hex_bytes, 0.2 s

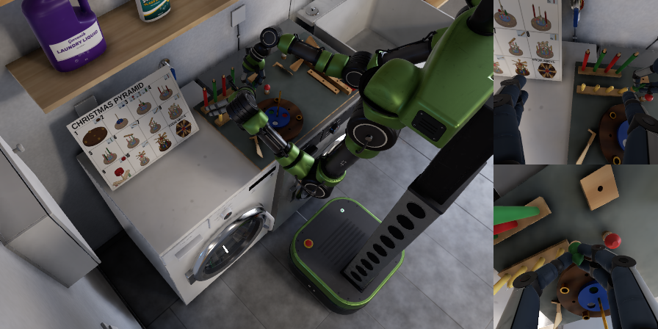R 44 1246 1132, 1 100 -1, 93 -1 37, 4, tips 0 -11 145, 12 11 147, -12 8 147. L -58 1093 916, -49 71 51, 73 0 69, 126, tips 0 75 145, 12 -74 147, -12 -74 147. Base. Camera 2198, 1 86 51, 100 -1 0

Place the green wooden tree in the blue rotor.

5B085E7AD7BA7C5617FFF8008008008008008008008008008018047FF800800800000800800800800800800800800800800800800
